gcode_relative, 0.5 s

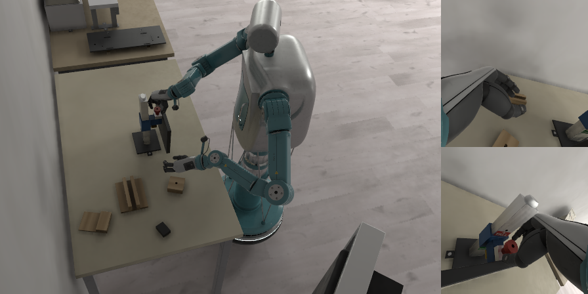R 505 -73 217, 14 -7 -99, 88 -45 16, 24, tips 15 19 124, 15 73 125, 7 44 69. L 448 236 222, 48 -67 -57, -81 -58 0, 30, tips 16 -24 124, 21 -70 125, 4 -69 125. Base. Camera 465 1312 1596, -13 -63 -76, -99 10 9

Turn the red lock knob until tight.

T1 G91 G1 X0.5 Y-1.2 Z0.0 A0.1 B-0.3 C41.3 S24.2
T1 M100 (middle) 0.0 -0.7 4.0
